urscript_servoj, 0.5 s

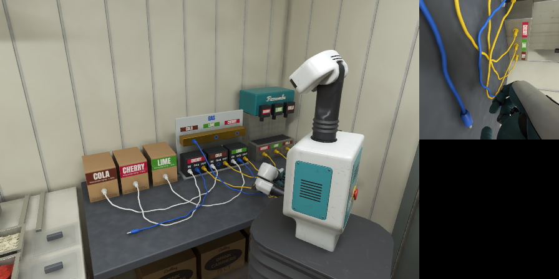R joints -10 17 118 -42 -110 25, 228 -442 49, -58 -43 -69, 60 -80 -1, 12, tips 17 28 106, 18 66 108, 6 44 74, -10 40 66, -21 40 59. Torso joints 345. Base. Camera -149 748 753, 55 -76 -35, -81 -59 0
servoj([-0.1815, 0.2946, 2.0538, -0.7349, -1.9209, 0.4436])
rq_move(223)
set_thumb([0.017, 0.028, 0.106])
set_index([0.018, 0.066, 0.108])
set_middle([0.006, 0.044, 0.074])
set_ring([-0.010, 0.040, 0.066])
set_little([-0.021, 0.040, 0.059])
set_torso([0.345])
set_base([0.000, 0.000, 0.0000])

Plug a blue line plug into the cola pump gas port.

servoj([-0.1833, 0.2896, 2.0353, -0.7333, -1.9037, 0.4547])
set_thumb([0.018, 0.028, 0.106])
set_index([0.017, 0.067, 0.107])
set_little([-0.022, 0.040, 0.058])
set_base([0.000, 0.000, -0.0002])
